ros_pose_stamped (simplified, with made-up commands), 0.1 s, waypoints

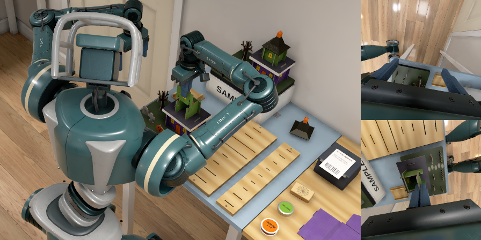R 405 -37 192, 0 1 -100, -99 15 0, 2. L 449 229 162, 0 0 -100, 99 -14 0, 110. Base. Camera -681 -666 1320, 61 36 -71, 58 -81 9
right_pose: {position: {x: 0.4050, y: -0.0366, z: 0.1918}, orientation: {x: -0.653, y: 0.758, z: 0.003, w: 0.002}}
right_gripper: {position: 0.0017}
left_pose: {position: {x: 0.4494, y: 0.2290, z: 0.1619}, orientation: {x: -0.755, y: -0.656, z: 0.000, w: 0.000}}
left_gripper: {position: 0.1100}
base: {forward: 0.0000, left: 0.0000, turn_left: 0.000}

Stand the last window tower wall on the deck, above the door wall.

right_pose: {position: {x: 0.4051, y: -0.0366, z: 0.1688}, orientation: {x: -0.657, y: 0.754, z: 0.000, w: 0.000}}
right_gripper: {position: 0.0000}
left_pose: {position: {x: 0.4496, y: 0.2278, z: 0.1616}, orientation: {x: -0.755, y: -0.655, z: 0.004, w: 0.002}}
base: {forward: -0.0003, left: 0.0007, turn_left: -0.001}
